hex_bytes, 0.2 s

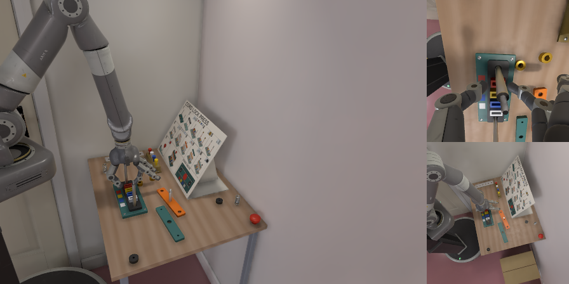R -295 705 943, 4 100 3, 89 -5 45, 41, tips 0 -33 176, 30 120 161, 0 31 178, -30 119 162. Base. Camera 1543, 4 46 89, 100 -9 0

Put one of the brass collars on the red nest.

8158336E78087EB75BC4080080B8008007FB8008007EA801800803805800800800
